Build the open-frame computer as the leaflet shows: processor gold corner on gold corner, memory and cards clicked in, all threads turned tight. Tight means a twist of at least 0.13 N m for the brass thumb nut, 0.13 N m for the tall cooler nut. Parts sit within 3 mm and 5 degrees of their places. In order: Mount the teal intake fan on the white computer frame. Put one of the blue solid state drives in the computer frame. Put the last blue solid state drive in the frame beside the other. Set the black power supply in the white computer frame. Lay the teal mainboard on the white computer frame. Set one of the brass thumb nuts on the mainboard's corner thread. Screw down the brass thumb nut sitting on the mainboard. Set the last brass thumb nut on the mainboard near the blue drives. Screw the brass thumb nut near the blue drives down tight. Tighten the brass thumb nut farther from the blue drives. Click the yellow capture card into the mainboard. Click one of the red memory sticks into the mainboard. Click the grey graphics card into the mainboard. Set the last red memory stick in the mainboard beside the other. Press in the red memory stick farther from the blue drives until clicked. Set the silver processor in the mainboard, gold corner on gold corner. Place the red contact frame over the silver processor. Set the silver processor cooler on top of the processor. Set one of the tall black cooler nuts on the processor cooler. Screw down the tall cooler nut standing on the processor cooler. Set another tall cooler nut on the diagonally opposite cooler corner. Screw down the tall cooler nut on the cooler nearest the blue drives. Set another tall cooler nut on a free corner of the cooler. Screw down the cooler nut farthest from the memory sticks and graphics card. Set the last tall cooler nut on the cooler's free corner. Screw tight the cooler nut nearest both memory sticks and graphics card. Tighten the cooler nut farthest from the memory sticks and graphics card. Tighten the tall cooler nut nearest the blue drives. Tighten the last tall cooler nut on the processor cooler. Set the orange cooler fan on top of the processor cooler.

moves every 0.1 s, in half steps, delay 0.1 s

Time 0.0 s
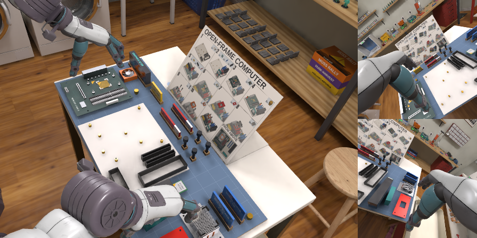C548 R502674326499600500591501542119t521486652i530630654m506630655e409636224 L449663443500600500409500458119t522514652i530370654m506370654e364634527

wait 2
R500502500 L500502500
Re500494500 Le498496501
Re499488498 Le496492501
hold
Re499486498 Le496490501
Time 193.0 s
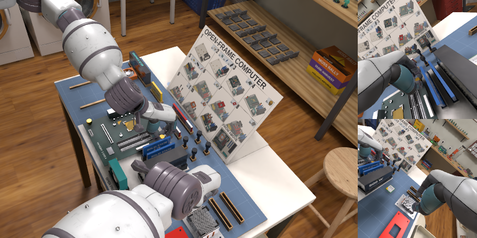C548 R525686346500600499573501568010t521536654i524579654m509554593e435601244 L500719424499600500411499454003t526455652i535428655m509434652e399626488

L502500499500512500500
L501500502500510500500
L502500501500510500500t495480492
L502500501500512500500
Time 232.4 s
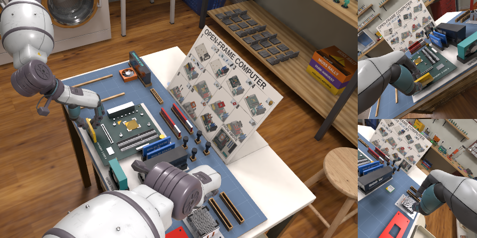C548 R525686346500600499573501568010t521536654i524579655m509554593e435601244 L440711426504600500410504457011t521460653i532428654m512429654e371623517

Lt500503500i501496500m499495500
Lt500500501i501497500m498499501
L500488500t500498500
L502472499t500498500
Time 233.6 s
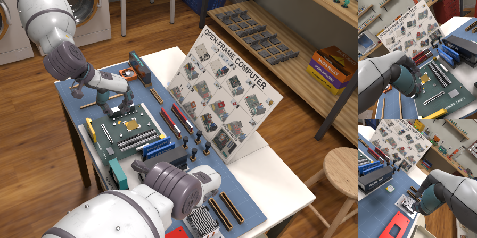C548 R525686346500600499573501568010t521536654i524579654m509554593e435601244 L469699435501600501411502454022t521463653i533421654m509421655e379614511

L632504537500496500500e546506457
L632502538500494500500e547508453
L630504539e549512448
L627502536499496498500e550512442
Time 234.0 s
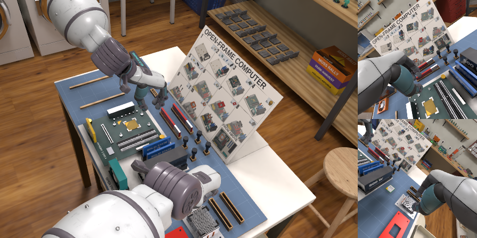C548 R524686346500600499573501568010t521536654i524579654m509554593e435601244 L497700444499600500413499451022t521463653i533421654m509421655e389615501

L604510528499496498500e544518445
L580516523e535520454
L546542514501498498500e522532469
L523558508e514536477
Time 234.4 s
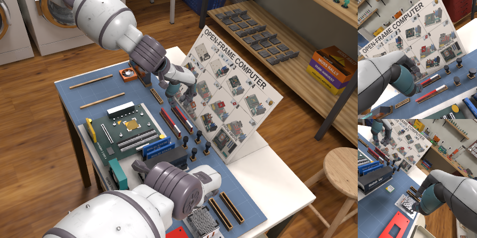C548 R525686346500600499573501568010t521536654i524579655m509554593e435601244 L517703450498600500414498450022t521463653i533421654m509421655e397619491

L506560500
L501540502
L498520499
L498508501
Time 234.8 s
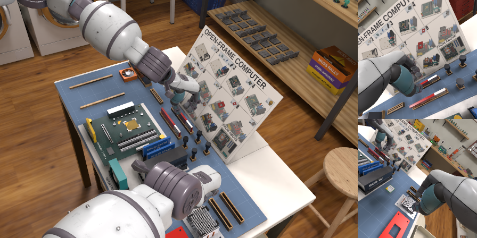C548 R525686346500600499573501568010t521536654i524579655m509554593e435601244 L519713450499600500414499449022t521463653i533421654m509421655e398624489

L500500500
hold
hold
hold
L500514500
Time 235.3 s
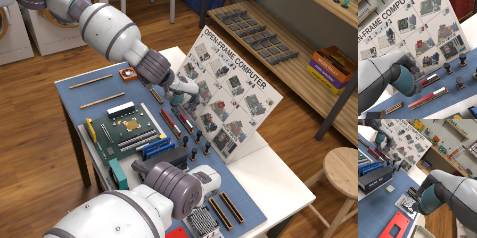C548 R525686346500600499573501568010t521536654i524579655m509554593e435601244 L519714450499600500414499449022t521463653i533421654m509421655e398625489

L500528500
L500536500
L500532500
L500520500e503506495
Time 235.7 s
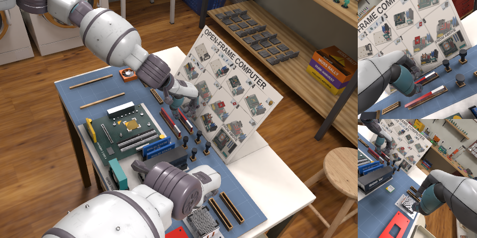C548 R525686346500600499573501568010t521536654i524579655m509554593e435601244 L519720450499600500414499449022t521463653i533421654m509421655e398629488

L500508500
hold
hold
Lt500499500i500501500m500502500
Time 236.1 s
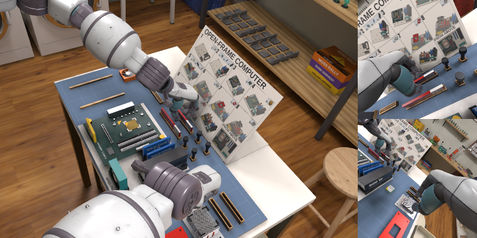C548 R525686346500600499573501568010t521536654i524579654m509554593e435601244 L519721450499600500414499449022t521463653i533421654m509421655e399629488

Lt500496500i500504500m500505500
Lm500505500
Lt500496500i500504500m500505500
Lt500496500i500504500m500505500
Lt500496500i500504500m500505500
